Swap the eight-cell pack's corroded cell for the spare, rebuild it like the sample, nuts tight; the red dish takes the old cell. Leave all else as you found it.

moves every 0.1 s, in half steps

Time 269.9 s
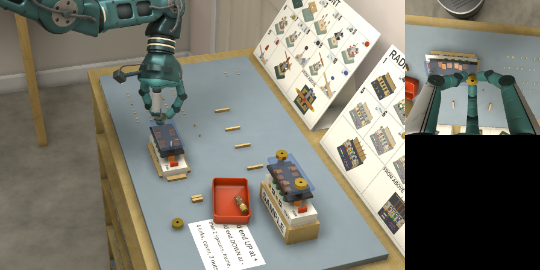C537 R480699532500600499514501599018t500482651i515509651m486508651e433622509

Rt500505498i496497498m505496497
Ri496497498m505496497
Ri496497498m506496497
R501500502i496497498m506495497
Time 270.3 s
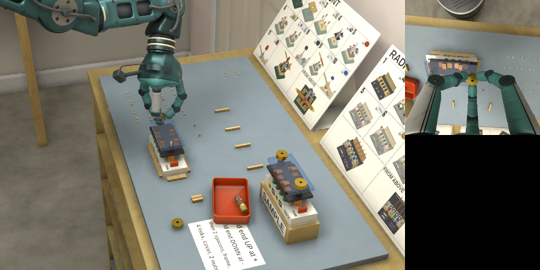C537 R480699532500600499513501599019t500481651i515509651m485509651e433622510

R502500504
R501498502i496496498m506495497
R500496500502500499500i496496498m505495497
Ri496496498m505495497
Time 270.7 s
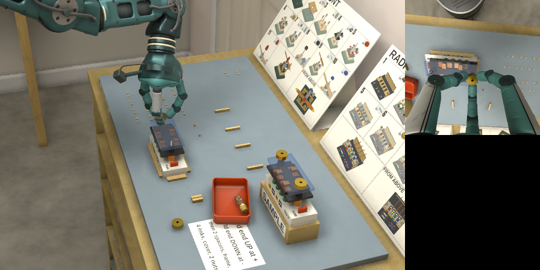C537 R480699532500600500513500599019t500481651i515509651m485509651e434622510

R500498500i496496498m505495497
R500498500500498500500t500503499i498498499m503498498
Rt500499500i499500500m501500500
R500498500500496500500i501500500m499500500
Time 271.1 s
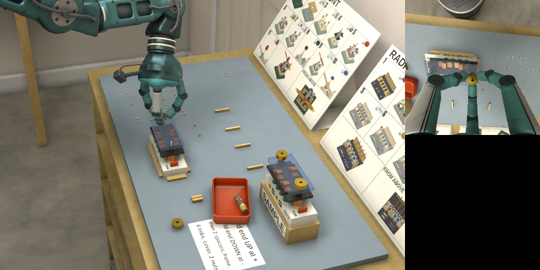C537 R481699532500600500512500599021t500480652i516509652m485509652e433622509

R500498500500492500500t500498500i501501500m498501500
R500500500500466500500t500498500i502501500m498501500
R498502501500426500500t500498500m498501500
R497502499500398500500
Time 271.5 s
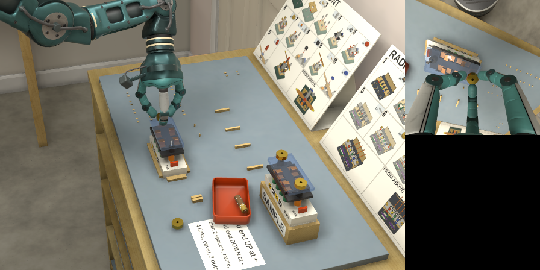C537 R481699532500600500475500597025t500478652i518510652m483510652e428628507

R497500499500390500500t500499500i502501500m497502500
R497500497500388500500t500498500
R498500496500388500500m497501501
R499502498500388500500t500499501i501501501
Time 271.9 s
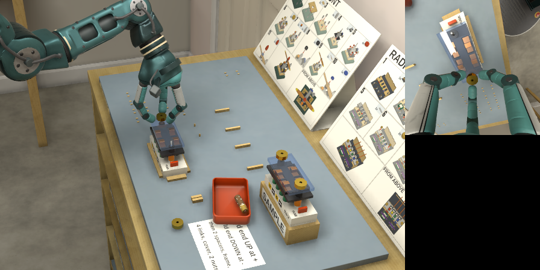C537 R480699532499600500411499546030t500476652i520511652m480512652e416641498

R500500500499388498500
R499500498502388499500
R499500498502388499500
R502500499501414497500
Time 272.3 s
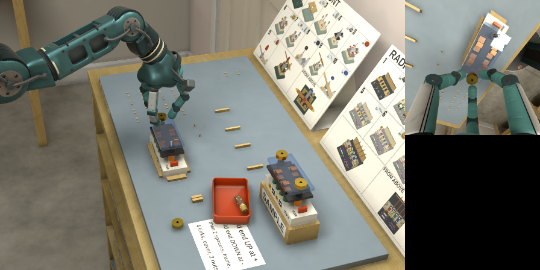C537 R480699532500600500405500467031t500476653i521512653m479512652e410647489

R502500499501458497500
R502500499500488500500
hold
hold
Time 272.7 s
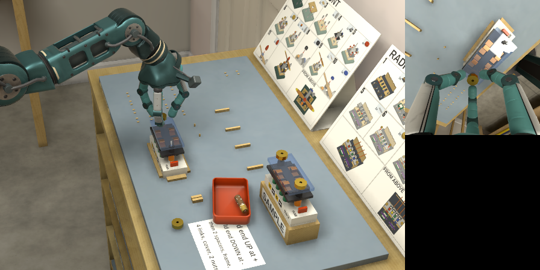C537 R480699532500600500410500457031t500476653i521512653m479512652e410648487

R499500498500502500500t500506500i495497500m505497500
R499500498500504500500m509495500
R500500500500506500500t500506500i495497500m505497500
R500500500500516500500t500506500i495497500
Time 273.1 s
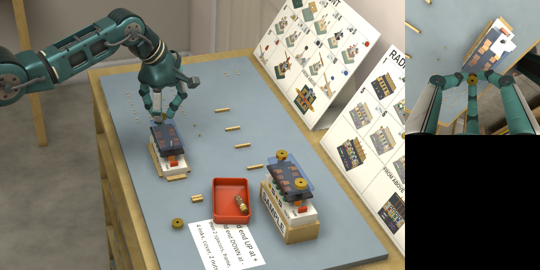C537 R480699532501600500408501461021t500482653i516509653m484509653e410648487

R500502500498552501500t500503499i497498499m504498498
R498502501499590503500t500506497i493496496m510494495
R499502503500610500500t500509495i489494493m513492493
R501500502500612500500t500510495i489494493m514492493
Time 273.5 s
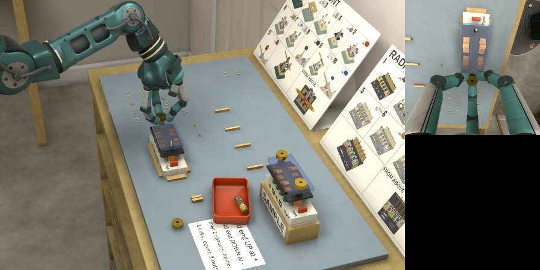C537 R480699532500600500403500525018t500483653i515509652m485509652e412645493

R501500502500612500500t500510494i488493493m514492492
R501500502500612500500t500511495i487493493m515491492
R501498502499614498500
R503498501498614501500
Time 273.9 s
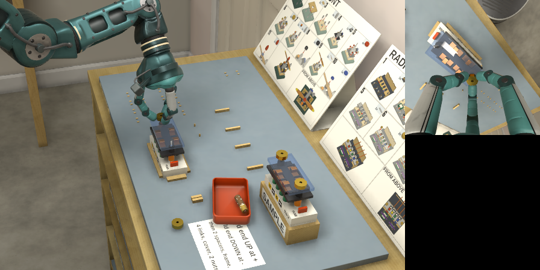C537 R480699532501600500454500589017t500483652i515508652m485509652e421636503

R503498503499612503500
R503498501501604502500
R502498499500566500500
R502498499500524500500
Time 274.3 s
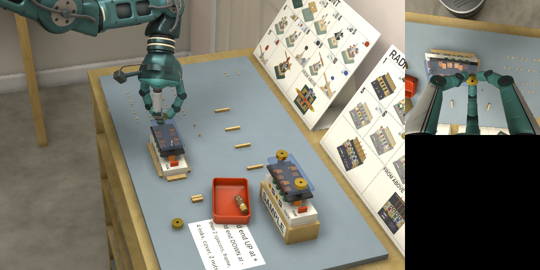C537 R480699532500600499512501599017t500483652i515508652m485509652e433622510

hold
hold
Rt500505498i493497497m507496497
R500500500501498502500t500501500i499500500m501500500
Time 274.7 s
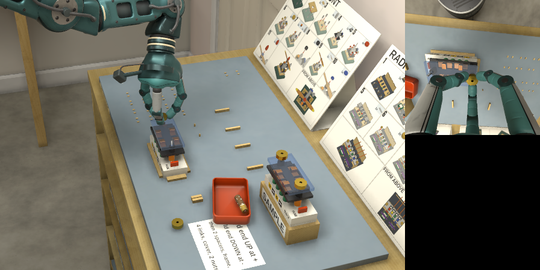C537 R480699532500600500512500599018t500483653i515509652m485509653e434622510

R500500500501494502500t500499500i501500500m499500500
R500500500500484500500t500499500i501501500m499501500
R500502500502448499500t500498499i501501499m498501499
R500500500502410499500t500498499i502501499m498501499
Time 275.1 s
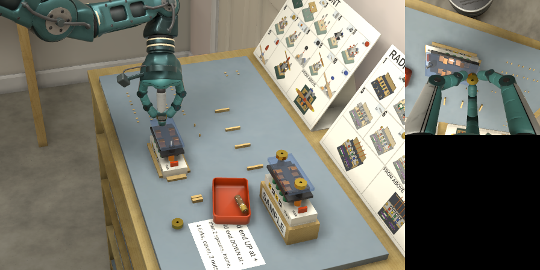C537 R481699532500600501485499599023t500480653i517510652m483510652e430626508

R497500499500390500500t500495500i504503500m496503500
R497500499500388500500t500496500
R497502499500388500500
R497500499499388498500
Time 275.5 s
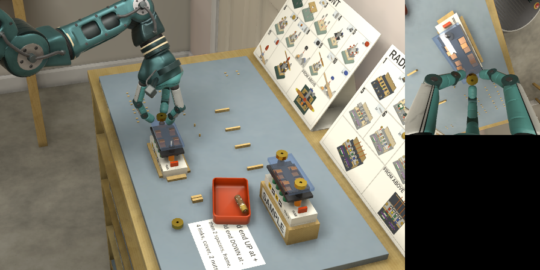C537 R480699532499600500417499555031t500476652i521512652m479512653e418640499

R499500498499388498500
R499500498500388500500
R499500498502390499500
R501500497502398499500
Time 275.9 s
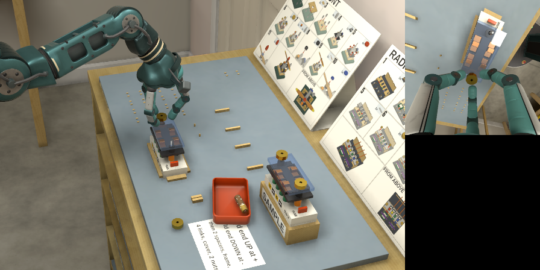C537 R480699532500600500403500477032t500476652i521512652m479512653e410647489

R502500499501434497500
R502500499500474500500
hold
R500500500500500500500
